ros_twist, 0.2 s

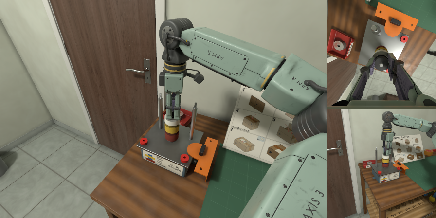R 661 163 224, 0 -1 -100, -97 -24 0, 32. Base. Head 22 35. Camera 238 33 544, 76 30 -58, 37 -93 0

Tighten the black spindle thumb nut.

twist: {linear: {x: 0.000, y: 0.000, z: 0.000}, angular: {x: 0.00, y: 0.00, z: 0.00}}
gripper: {position: 0.046}
cmd_vel: {linear: {x: 0.000, y: 0.000}, angular: {z: 0.00}}
head: {pan: 0.00, tilt: 0.00}
